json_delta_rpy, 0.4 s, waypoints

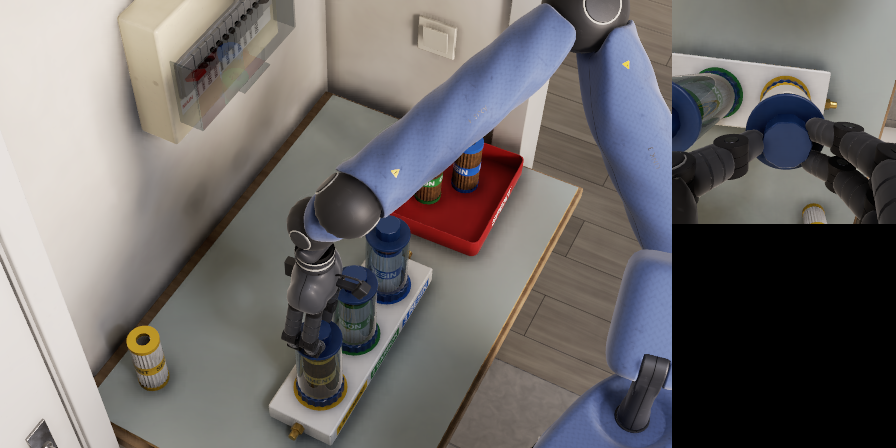R 514 183 1085, 1 0 -100, -52 86 0, 32, tips 0 -28 176, 15 27 178, -15 26 177. Camera -287 648 2472, 54 -34 -77, -55 -84 -1

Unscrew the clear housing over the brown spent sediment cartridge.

{"arm": {"position": {"x": -0.5, "y": 2.6, "z": 0.2}, "rotation": {"roll": -0.3, "pitch": 0.1, "yaw": 45.9}, "grip": 0.11, "thumb": {"thumb_x": 0.0, "thumb_y": 29.0, "thumb_z": -12.0}, "index": {"index_x": 0.0, "index_y": -23.5, "index_z": -8.0}, "middle": {"middle_x": 0.0, "middle_y": -21.5, "middle_z": -7.8}}}
